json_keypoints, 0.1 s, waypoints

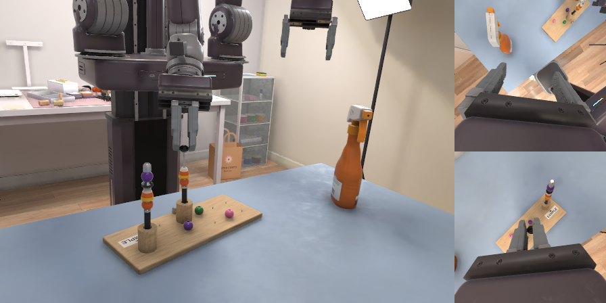R 456 -160 163, 55 -27 -79, -42 -91 2, 16. L 372 199 324, 28 -29 -92, -72 -69 0, 94. Base. Camera 971 -428 330, -78 55 -30, 56 83 6
{"right": {"points": [390.4, -128.2, 257.6, 463.8, -143.7, 162.2, 448.6, -176.8, 162.8]}, "left": {"points": [338.5, 232.9, 433.8, 331.2, 158.9, 323.7, 413.2, 238.1, 324.1]}, "base": [0.0, 0.0, 0.000]}

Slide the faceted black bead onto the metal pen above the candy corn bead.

{"right": {"points": [394.0, -127.2, 241.5, 466.0, -144.5, 145.6, 452.3, -173.9, 146.1]}, "left": {"points": [338.5, 232.3, 433.9, 331.3, 158.4, 323.7, 413.3, 237.6, 324.2]}, "base": [-0.4, 0.0, 0.000]}
